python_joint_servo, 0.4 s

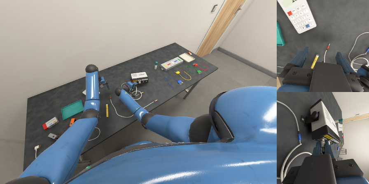R joints -24 25 68 -61 -81 -1, 658 -166 81, 52 -71 -47, 18 -44 88, 17. L joints -8 41 69 0 -110 16, 653 134 123, 0 0 -100, 14 -99 0, 94. Torso joints 655. Camera 100 -21 771, 55 -17 -82, -30 -95 0
right.servo_j([-0.425, 0.434, 1.190, -1.068, -1.411, -0.024])
right.gripper.move(0.017)
left.servo_j([-0.143, 0.724, 1.199, -0.001, -1.925, 0.282])
left.gripper.move(0.094)
torso.move(0.655)

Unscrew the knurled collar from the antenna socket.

right.servo_j([-0.473, 0.457, 0.870, -1.547, -1.363, -0.056])
right.gripper.move(0.000)
left.servo_j([-0.143, 0.722, 1.202, -0.001, -1.926, 0.282])
